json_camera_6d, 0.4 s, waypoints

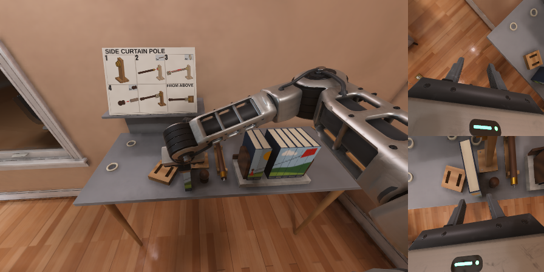R -64 90 484, -8 38 92, 99 -10 12, 48. L -469 151 221, -30 45 84, 80 -37 48, 54. Base. Head -17 37. Camera 1358, 0 -80 -60
{"right": {"position": [-0.064, 0.090, 0.484], "rotation": [-0.135, -0.919, 0.369, 0.988, -0.095, 0.124], "gripper": 0.048}, "left": {"position": [-0.469, 0.151, 0.221], "rotation": [-0.523, -0.815, 0.249, 0.798, -0.366, 0.478], "gripper": 0.054}, "base": [0.000, 0.000, 0.000], "head": [-0.300, 0.648]}

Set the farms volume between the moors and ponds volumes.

{"right": {"position": [-0.070, 0.122, 0.562], "rotation": [-0.142, -0.916, 0.375, 0.986, -0.100, 0.131], "gripper": 0.048}, "left": {"position": [-0.469, 0.151, 0.221], "rotation": [-0.523, -0.815, 0.248, 0.798, -0.367, 0.478], "gripper": 0.054}, "base": [0.000, 0.000, 0.000], "head": [-0.299, 0.648]}
